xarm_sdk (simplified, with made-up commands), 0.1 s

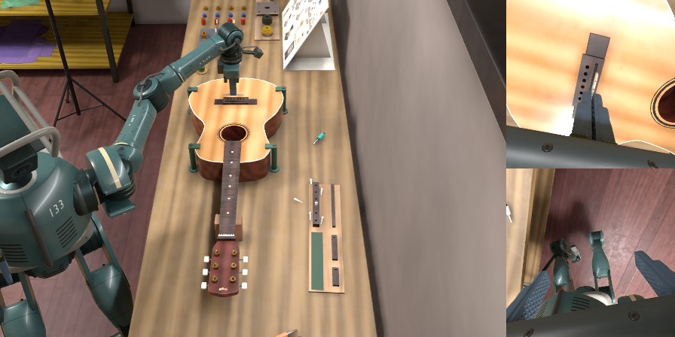R 324 -140 1132, 0 0 -100, 0 -100 0, 110. L -229 710 943, -2 0 -100, 87 -50 -2, 1. Base. Camera 1218 15 2132, -64 34 -69, 48 88 -2
right.set_servo_cartesian([323.6, -139.8, 1131.7, -179.9, 0.0, 0.0])
right.set_gripper_position(850)
left.set_servo_cartesian([-229.2, 710.3, 942.8, -178.9, 0.4, 60.0])
left.set_gripper_position(10)
base.move(0.0, 0.0, 0.0)

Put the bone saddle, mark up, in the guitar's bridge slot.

right.set_servo_cartesian([323.6, -139.6, 1131.7, -179.9, 0.0, 0.0])
left.set_servo_cartesian([-226.6, 715.5, 929.8, -178.9, 0.3, 60.0])
left.set_gripper_position(0)
